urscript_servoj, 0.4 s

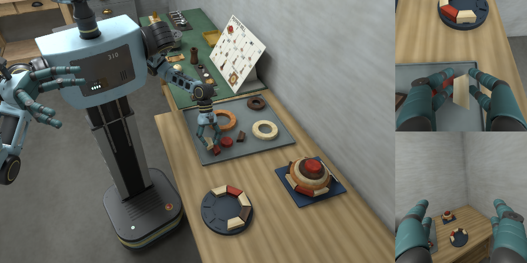R joints 36 36 16 143 -97 78 -72, 397 -153 607, 65 76 -7, 75 -65 -11, 112, tips 19 -66 131, 19 66 131, -19 66 131, -19 -66 131. L joints -45 4 24 134 41 -64 51, 307 304 82, 53 -21 -82, -35 -94 2, 24, tips 19 20 131, 19 -20 131, -19 -21 131, -19 22 131. Torso joints 822. Base. Camera 957 -162 984, -59 36 -72, 54 84 -2
servoj([0.6319, 0.6345, 0.2879, 2.4883, -1.6883, 1.3647, -1.2632]) # right
rq_move(0) # right
set_thumb([0.019, -0.066, 0.131]) # right
set_index([0.019, 0.066, 0.131]) # right
set_middle([-0.019, 0.066, 0.131]) # right
set_ring([-0.019, -0.066, 0.131]) # right
servoj([-0.7833, 0.0687, 0.4194, 2.3310, 0.7242, -1.1184, 0.8908]) # left
rq_move(199) # left
set_thumb([0.019, 0.020, 0.131]) # left
set_index([0.019, -0.020, 0.131]) # left
set_middle([-0.019, -0.021, 0.131]) # left
set_ring([-0.019, 0.022, 0.131]) # left
set_torso([0.822])
set_base([0.000, 0.000, 0.0000])

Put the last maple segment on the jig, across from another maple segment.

servoj([0.6307, 0.6339, 0.2894, 2.4883, -1.6874, 1.3648, -1.2643]) # right
servoj([-0.3338, 0.1696, 0.2847, 2.1019, 0.5824, -1.2831, 1.1058]) # left
set_middle([-0.019, -0.016, 0.130]) # left
set_ring([-0.019, 0.016, 0.130]) # left
set_base([0.000, 0.000, 0.0001])
